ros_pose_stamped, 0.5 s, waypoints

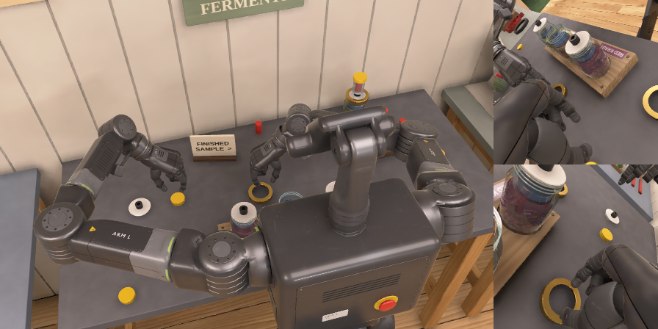R 423 45 75, -2 0 -100, -6 100 0, 16, tips 15 25 125, 15 69 126, 7 44 74, -10 40 66, -21 39 59. L 404 306 154, 0 -1 -100, 30 95 -1, 18, tips 15 -23 125, 16 -70 126, 6 -43 74, -10 -40 66, -21 -39 60. Base. Camera -426 250 1134, 65 -12 -75, -23 -97 -5
right_pose: {position: {x: 0.4233, y: 0.0448, z: 0.0754}, orientation: {x: 0.029, y: -1.000, z: 0.001, w: 0.008}}
right_gripper: {position: 0.0163}
right_thumb: {thumb_x: 0.0150, thumb_y: 0.0251, thumb_z: 0.1247}
right_index: {index_x: 0.0152, index_y: 0.0689, index_z: 0.1260}
right_middle: {middle_x: 0.0065, middle_y: 0.0439, middle_z: 0.0741}
right_ring: {ring_x: -0.0097, ring_y: 0.0403, ring_z: 0.0658}
right_little: {little_x: -0.0215, little_y: 0.0394, little_z: 0.0594}
left_pose: {position: {x: 0.4040, y: 0.3065, z: 0.1541}, orientation: {x: -0.153, y: -0.988, z: 0.006, w: 0.000}}
left_gripper: {position: 0.0181}
left_thumb: {thumb_x: 0.0148, thumb_y: -0.0235, thumb_z: 0.1245}
left_index: {index_x: 0.0155, index_y: -0.0698, index_z: 0.1258}
left_middle: {middle_x: 0.0060, middle_y: -0.0434, middle_z: 0.0744}
left_ring: {ring_x: -0.0098, ring_y: -0.0400, ring_z: 0.0659}
left_little: {little_x: -0.0209, little_y: -0.0389, little_z: 0.0598}
base: {forward: 0.0000, left: 0.0000, turn_left: 0.000}

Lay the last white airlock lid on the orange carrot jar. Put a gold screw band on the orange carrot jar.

right_pose: {position: {x: 0.4353, y: 0.0590, z: 0.0419}, orientation: {x: 0.000, y: -1.000, z: 0.000, w: 0.001}}
right_gripper: {position: 0.0169}
right_thumb: {thumb_x: 0.0151, thumb_y: 0.0249, thumb_z: 0.1247}
right_index: {index_x: 0.0151, index_y: 0.0686, index_z: 0.1260}
right_middle: {middle_x: 0.0064, middle_y: 0.0441, middle_z: 0.0737}
right_ring: {ring_x: -0.0097, ring_y: 0.0404, ring_z: 0.0658}
right_little: {little_x: -0.0209, little_y: 0.0395, little_z: 0.0588}
left_pose: {position: {x: 0.4728, y: 0.4067, z: 0.0912}, orientation: {x: -0.081, y: -0.997, z: 0.002, w: -0.002}}
left_gripper: {position: 0.0182}
left_thumb: {thumb_x: 0.0157, thumb_y: -0.0238, thumb_z: 0.1245}
left_index: {index_x: 0.0154, index_y: -0.0698, index_z: 0.1258}
left_middle: {middle_x: 0.0057, middle_y: -0.0434, middle_z: 0.0746}
left_ring: {ring_x: -0.0098, ring_y: -0.0402, ring_z: 0.0659}
left_little: {little_x: -0.0206, little_y: -0.0389, little_z: 0.0598}
base: {forward: 0.0000, left: 0.0001, turn_left: 0.000}
